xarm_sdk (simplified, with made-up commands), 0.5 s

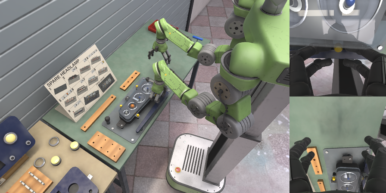R 465 -279 133, 0 1 -100, -97 25 0, 114, tips 19 -65 147, 18 65 147, -18 65 147, -18 -65 146. L 394 -31 52, 0 0 -100, -26 -97 0, 25, tips 19 20 131, 18 -20 130, -18 -19 131, -18 20 131. Base. Camera 215 751 1094, 20 -58 -79, -94 -33 0
right.set_servo_cartesian([465.4, -278.8, 133.5, -179.9, 0.5, -104.8])
right.set_gripper_position(769)
right.move_thumb(18.6, -65.0, 146.6)
right.move_index(18.4, 65.1, 146.9)
right.move_middle(-18.4, 65.0, 146.8)
right.move_ring(-18.4, -64.6, 146.3)
left.set_servo_cartesian([393.7, -31.1, 51.6, -179.8, 0.2, -15.2])
left.set_gripper_position(166)
left.move_thumb(18.7, 20.5, 130.7)
left.move_index(18.4, -20.2, 130.4)
left.move_middle(-18.4, -19.1, 130.6)
left.move_ring(-18.4, 19.7, 130.6)
base.move(0.0, 0.0, 0.0)

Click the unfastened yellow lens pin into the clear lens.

right.set_servo_cartesian([465.4, -278.9, 133.4, -179.9, 0.5, -104.8])
right.set_gripper_position(771)
right.move_thumb(18.8, -65.7, 146.7)
right.move_index(18.4, 65.1, 146.6)
right.move_middle(-18.4, 65.4, 147.0)
right.move_ring(-18.4, -64.7, 146.3)
left.set_servo_cartesian([392.2, -31.4, 65.9, -179.8, 0.2, -15.2])
left.set_gripper_position(165)
left.move_thumb(18.7, 20.3, 130.8)
left.move_index(18.4, -20.4, 130.4)
left.move_middle(-18.4, -19.5, 130.8)
left.move_ring(-18.4, 20.1, 130.8)
